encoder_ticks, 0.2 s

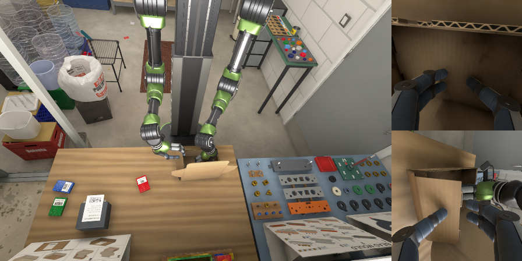R joints 5 -1 97 14 -88 -96, 479 -114 941, 9 80 -59, -13 59 79, 29, tips 0 -24 145, 12 23 146, -12 23 147. L joints -29 12 69 -27 -89 -55, 499 21 826, 14 -22 -97, 1 98 -22, 30, tips 0 24 146, 12 -23 147, -12 -23 147. Torso joints 767. Base. Camera 927 -197 1853, -54 17 -82, 13 98 12
2099,2033,3149,2209,1049,959,29,0,-24,145,12,23,146,-12,23,147,1713,2184,2827,1739,1037,1424,30,0,24,146,12,-23,147,-12,-23,147,767,0,0,2048

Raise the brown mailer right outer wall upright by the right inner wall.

2066,2020,3141,2216,1094,983,29,0,-23,146,12,23,146,-12,23,147,1719,2184,2805,1748,1065,1426,46,0,41,150,12,-23,146,-12,-23,147,766,0,0,2048
